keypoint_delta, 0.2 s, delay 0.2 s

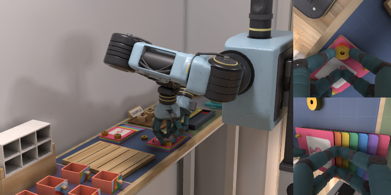R 97 613 1595, -27 84 -46, 42 54 73, 0, tips 19 -10 131, 19 1 127, -19 -2 126, -19 -15 130. L 63 598 1505, -2 100 8, -98 -1 -19, 19, tips 19 18 131, 19 -17 131, -19 -6 127, -19 6 127. Base. Camera 1455, 0 29 96, 100 1 0

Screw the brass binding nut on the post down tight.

R500507499501501500502501500t500505498i500502501m500503502r500508497 L506500499536501519497501473t500489496i500518493m500507497r500493497 B500500500
